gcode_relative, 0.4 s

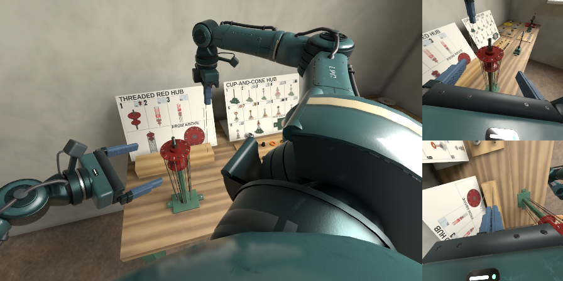R 410 -527 324, 0 0 -100, -77 64 0, 1. L 373 -209 314, -17 -92 -34, -94 25 -21, 110. Base. Head -55 43. Camera 77 -68 658, 42 -60 -68, -82 -57 0

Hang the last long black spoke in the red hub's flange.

T1 G91 G1 X-0.4 Y37.2 Z91.3 A0.1 B-0.3 C21.7 S0.3
